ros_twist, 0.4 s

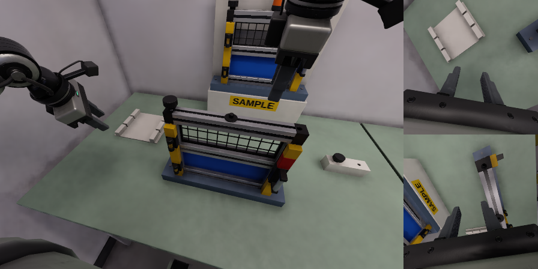R 426 -48 333, 17 1 -99, -98 11 -17, 40. L 377 390 195, 42 0 -91, -67 -68 -31, 41. Base. Head 15 45. Camera 119 21 480, 68 18 -71, 26 -97 0

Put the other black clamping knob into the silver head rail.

right_twist: {linear: {x: 0.051, y: -0.240, z: -0.051}, angular: {x: 0.06, y: -0.20, z: -0.24}}
right_gripper: {position: 0.040}
left_twist: {linear: {x: 0.000, y: 0.000, z: 0.000}, angular: {x: 0.00, y: 0.00, z: 0.00}}
left_gripper: {position: 0.041}
cmd_vel: {linear: {x: 0.000, y: 0.000}, angular: {z: 0.000}}
head: {pan: 0.00, tilt: 0.00}
